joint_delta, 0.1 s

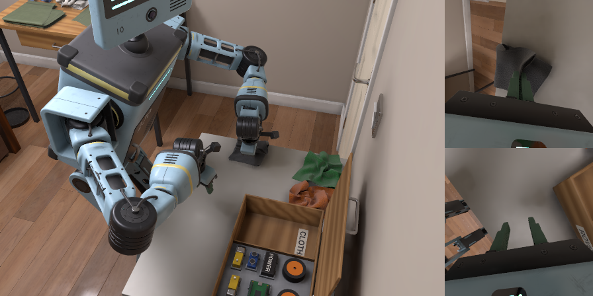R joints 109 49 -104 141 70 -68 24, 322 -129 116, 8 25 -96, 94 -33 0, 40. L joints 93 23 -95 104 66 -109 83, 417 155 43, 0 46 -89, 1 -89 -46, 3. Torso joints 436. Base. Camera 643 -932 1096, -22 69 -69, 96 29 -2

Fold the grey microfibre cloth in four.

R499500499499499501499500 L509493484495509509507497
